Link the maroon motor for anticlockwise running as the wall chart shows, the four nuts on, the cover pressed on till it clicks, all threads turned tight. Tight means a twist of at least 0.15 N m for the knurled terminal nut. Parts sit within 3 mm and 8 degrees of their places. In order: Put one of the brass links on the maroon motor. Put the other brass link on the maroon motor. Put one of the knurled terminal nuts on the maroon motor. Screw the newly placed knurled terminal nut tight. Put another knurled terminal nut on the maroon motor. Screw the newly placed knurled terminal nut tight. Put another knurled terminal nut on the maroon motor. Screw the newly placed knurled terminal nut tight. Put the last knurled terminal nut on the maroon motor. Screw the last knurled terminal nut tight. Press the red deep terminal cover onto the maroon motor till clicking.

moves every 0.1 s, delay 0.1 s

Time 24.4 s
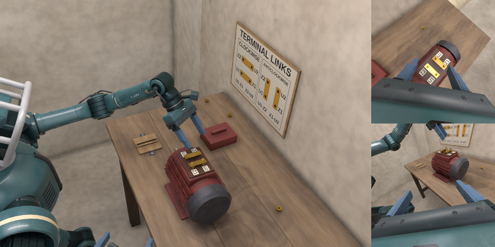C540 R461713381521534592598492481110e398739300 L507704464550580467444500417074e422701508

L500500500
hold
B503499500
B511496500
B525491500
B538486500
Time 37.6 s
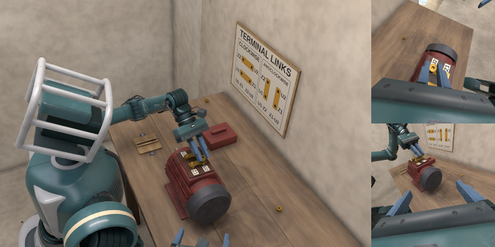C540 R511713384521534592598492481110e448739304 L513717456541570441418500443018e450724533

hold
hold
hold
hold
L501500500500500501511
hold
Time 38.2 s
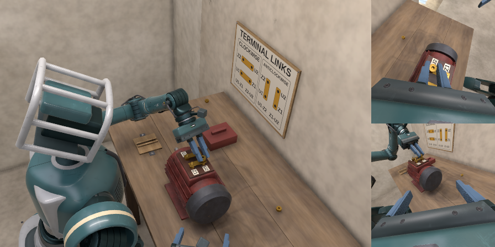C540 R511713384521534592598492481110e448739304 L513717456540571442418500443018e451723533

hold
hold
L499500500504497503500
L500500500512492509500
L500500500518484515500
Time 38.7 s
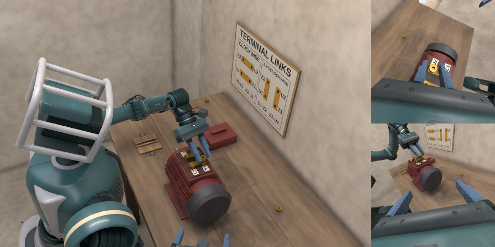C540 R511713384521534592598492481110e448739304 L513717456539574446420499441029e454719531

L500500501520475519500
L499501502517466521500e525446479
L499500502514459523500e516432481
L498500503510454525500e509428479
L498500503506451526500e506439474
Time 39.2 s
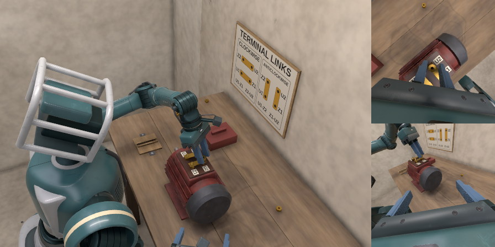C540 R511713384521534592598492481110e448739304 L513718457518598494472499404029e465689521

L498500502502450522500e503457477
L499500501500451511500
L500499500499452503500
L500500500499452500500
L500500500500451500500
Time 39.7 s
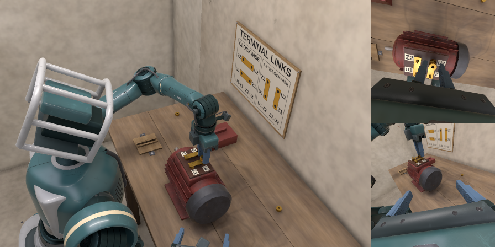C540 R511713384521534592598492481110e448739304 L512718457499600500550501414029e465676515

L500500500500451500500
L500499499500451500500
L500500500500451500500
L500500500500452500500
L500500500500452500500
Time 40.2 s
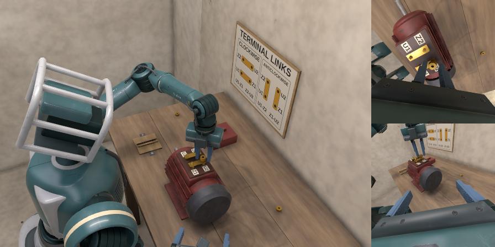C540 R511713384521534592598492481110e448739304 L512718457499600501599501485029e464672514

L500500500499460500484e496490499
L500500500499478500500
hold
hold
L501500500501512500500
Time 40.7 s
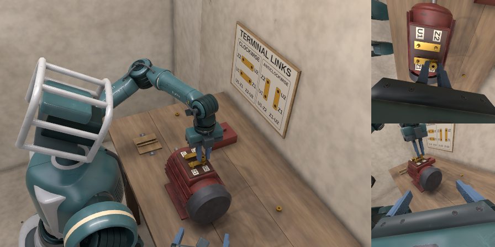C540 R511713384521534592598492481110e448739304 L512718457499600500595501530019e463670514

L501500500501535499500
L501500500500554499490
L501500500500561500500
L501500500500563500500
L501500500500563499500
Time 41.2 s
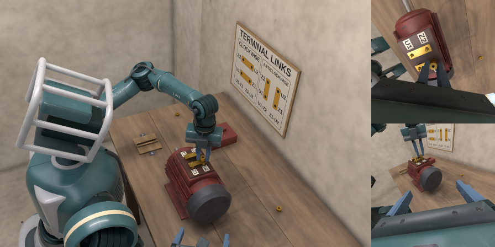C540 R511713384521534592598492481110e448739304 L512718457499600501584501446019e464674514

L501500500500563499500
L502500500500563500500
L502500500500563500500
L502500499500563499500
L502500499500563499500e499498500
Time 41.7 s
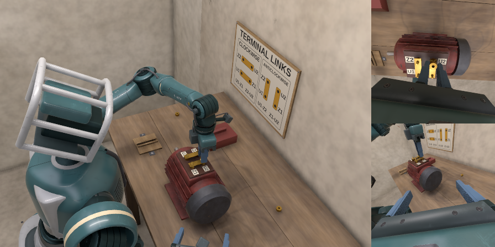C540 R511713384521534592598492481110e448739304 L512718458499600501489501401019e466679515

L502500499499563499500
L502500499499563499500
L502500499500563499500e500499500
L502500498500563500500e499496499
L501500498499562500500
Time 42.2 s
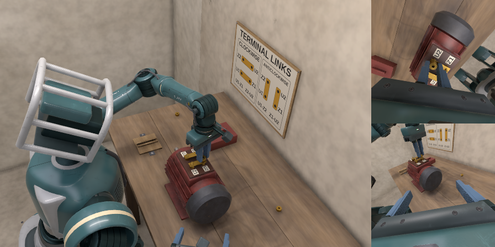C540 R511712384521534592598492481110e448739304 L512718458499600501410500456019e466678515

L501500498499563500500e501502500
L501500498499563500500e499497500
L501500498499563500500
L501500498500563500500
L500500498500563500500e499498500
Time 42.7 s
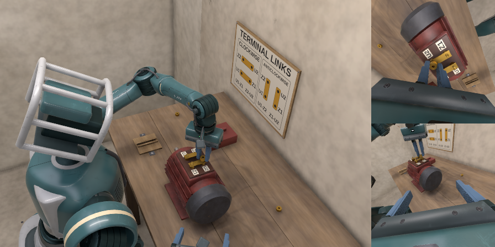C540 R511713384521534592598492481110e448739304 L512718458499600501421499561019e466679515

L500500498500563500500
L500500498500563500500
L500500499500563500500
L500500499500563500500e502506500
L500501499500563500500
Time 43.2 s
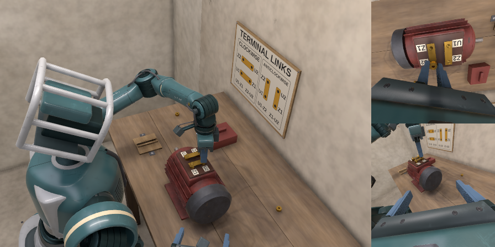C540 R511713384521534592598492481110e448739304 L512718458500600501520500598019e467681515

L500501499500551500510
L500501499500527500500
L500501500500508500500
hold
L500500501500488500500
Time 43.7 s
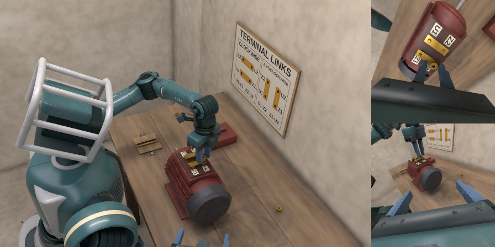C540 R511713384521534592598492481110e448739304 L512718457500600500571500570029e467682515

L500499500500465500500
L500499500500447500500
L500500500500440500500
L500500500499438500500e497490500
L500500500499438500500
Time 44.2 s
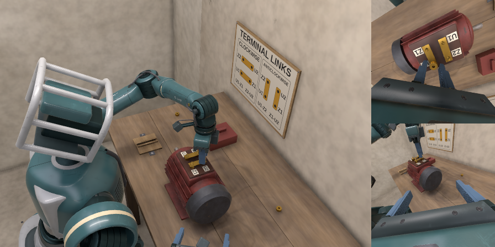C540 R511713384521534592598493481110e448739304 L512718457500600500491499600029e466679515

L500499500500438500500
L500500500500439500500
L500500500499439500500
L500500500499438500500e495488500
L500499500500438500500
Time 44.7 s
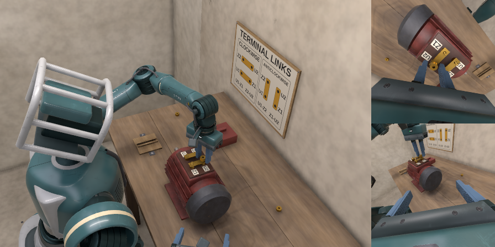C540 R511713384521534592598492481110e448739304 L512718457500600500411500546029e464674515

L500499500500438500500
L500500500499439500500
L501500500499439500500
L500499500500438500500e495486496
L500500500500438500500
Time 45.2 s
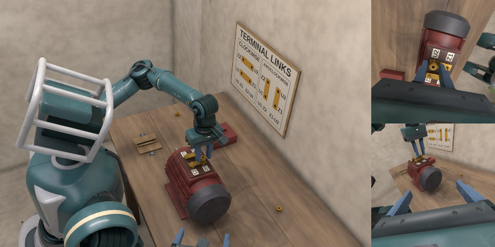C540 R511713384521534592598492481110e448739304 L512718457499600500427500432029e462668513

L500499500499439500500
L500500500499439500500
L500500500500438500500e494484494
L500500499500439500500
L500499500499439500500
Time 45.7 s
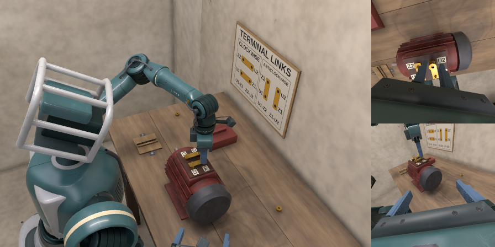C540 R511713384521534592598492481110e448739304 L512718457500600501529501404029e459661511

L500499500499439500500
L500499500499438500500
L501499500500438500500e493483488
L501500500499439500500
L500499499499439500500
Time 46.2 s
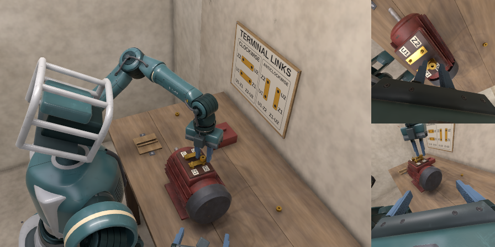C540 R511713384521534592598493481110e448739304 L513718457500600501596500473029e456653506

L499500500499450501500
L500500500500473501500
L501500500500492500500
hold
hold
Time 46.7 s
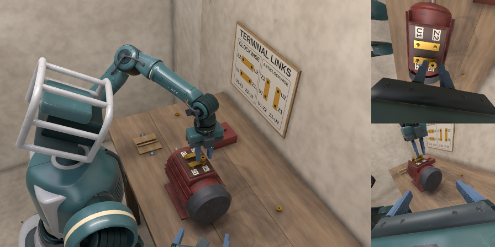C540 R511713384521534592598492481110e448739304 L513718457499600500596500530029e454650504

L500500500500500500484
hold
hold
L501500501
hold
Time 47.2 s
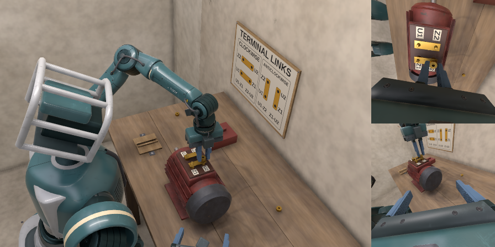C540 R511713384521534592598492481110e448739304 L512718457499600500596501530019e454650504

L501500501500500500492
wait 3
L501500501500504499500
L501500501500525499500
L501500501501548500500
L501501501501559500500
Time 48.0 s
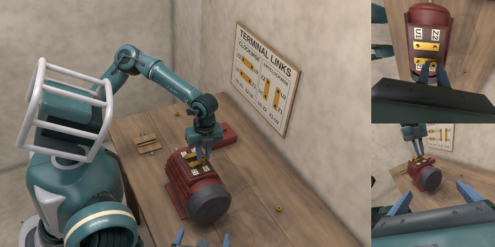C540 R511713384521534592598492481110e448739304 L512718457499600500600501506018e456653506

L502501501501561499500
L502501501500562499500e505513509
L502501500500562499500
L502501500500562499500
L503501500500562499504
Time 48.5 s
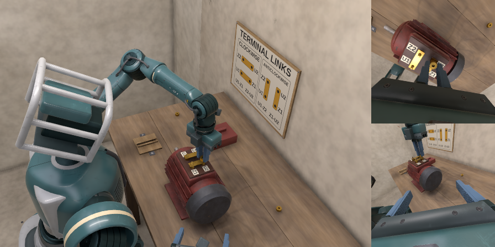C540 R511713384521534592598492481110e448739304 L512718457499600501551501414018e459660511

L503501500500562499500
L503501499500562499500
L503502499500562499500
L503502499500562499500
L502502499499562500500e504511503
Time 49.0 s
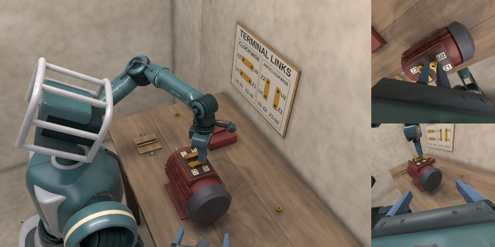C540 R511712384521534592598492481110e448739304 L512718458499600501445500416018e462668513

L502502498499562500500
L502502498500562499500
L502502498500563499500
L501502498500563500500
L501502498500562500500
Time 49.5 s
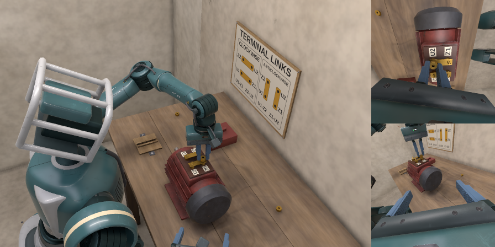C540 R511713384521534592598492481110e448739304 L512718458499600501401499513018e464674514

L501502498500562500500
L501502498500562500500
L500502498500562501500e503508500
L500502498500562501500
L500503498500563500500
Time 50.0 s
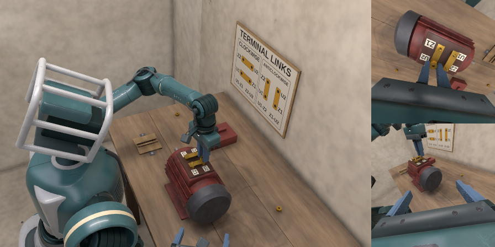C540 R511713384521534592598492481110e448739304 L513718458500600501468499595018e466679515

L500503499500563500500
L500503499500562500500
L500503499500558500511
L500503499500538500500
hold
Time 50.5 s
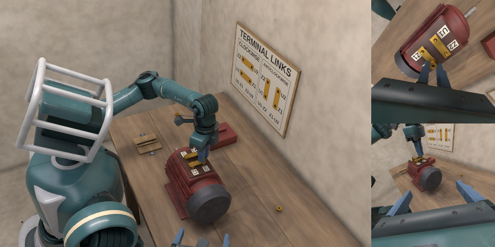C540 R511713384521534592598493481110e448739304 L513718457500600500569500572029e467683515

hold
L499499500500496500500
L499500501500475500500
L499501501500453500500e497491501
L500501501500441500500e493480501
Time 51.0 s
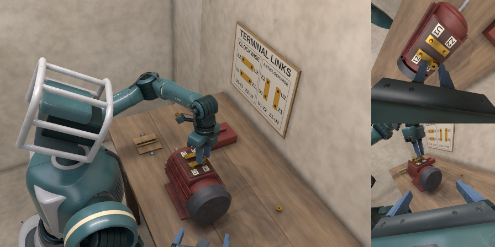C540 R511713384521534592598492481110e448739304 L512718457500600500552500585029e467682515

L500500500500439500500
L500499500499438500500e494484500
L500500500499438500500
L500500501499439500500
L499500500500439500500
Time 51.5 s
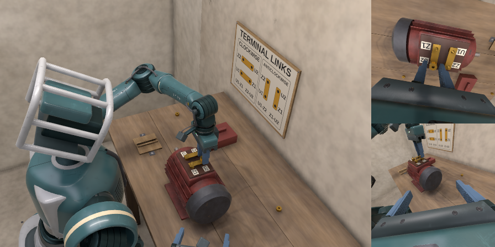C540 R511713384521534592598492481110e448739304 L512719458500600500447499585029e464674515

L500500500500438500500e495488498
L500499500499438500500
L500500500499438500500
L500500500499439500500e495487497
L500500500500439500500
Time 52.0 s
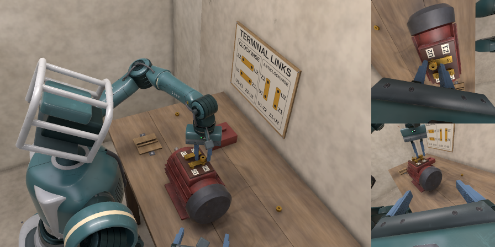C540 R511713384521534592598493481110e448739304 L512719458499600500401499490029e462668514

L500499500500438500500
L500500500499438500500
L500499500499439500500
L500500500499439500500
L501500500500439500500
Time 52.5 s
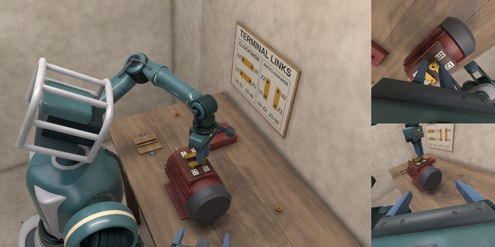C540 R511713384521534592598492481110e448739304 L512719458499600500465500406029e459661512

L500500500500438500500
L500499500499438500500
L500499500499439500500
L500499500499439500500
L500499499499439500500e492482487
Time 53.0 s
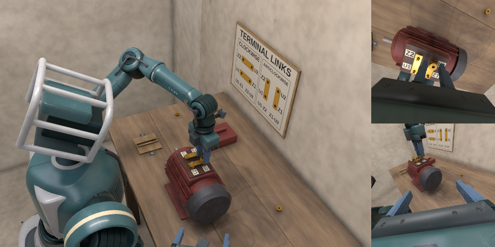C540 R511713384521534592598492481110e448739304 L512719458500600500569500427029e456654508

L500500500500443500484
L500500500500463500500
L500500500
hold
L500500500500504500500
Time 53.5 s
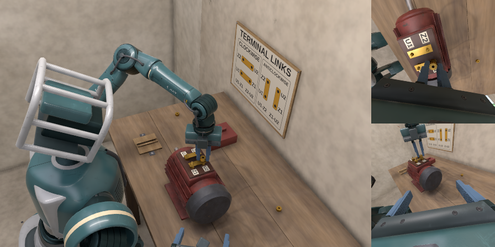C540 R511713384521534592598493481110e448739304 L512719458500600501599500485019e454650504

L500500500500525500500
L500500500500547500490
L500500500501559500500
L500500500501561500500
L500500500501561500500
